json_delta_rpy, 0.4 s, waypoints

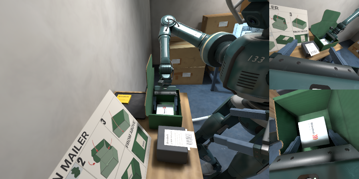R 391 -104 843, 20 50 -84, 93 -38 -1, 96. L 354 237 1047, 53 -79 -31, -83 -56 1, 110. Base. Camera 609 452 1334, -10 -85 -52, -98 18 -11

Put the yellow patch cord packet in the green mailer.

{"right": {"position": {"x": -5.4, "y": -3.9, "z": 55.9}, "rotation": {"roll": -0.2, "pitch": 0.5, "yaw": 0.9}}, "left": {"position": {"x": -0.2, "y": 0.0, "z": 0.3}}}
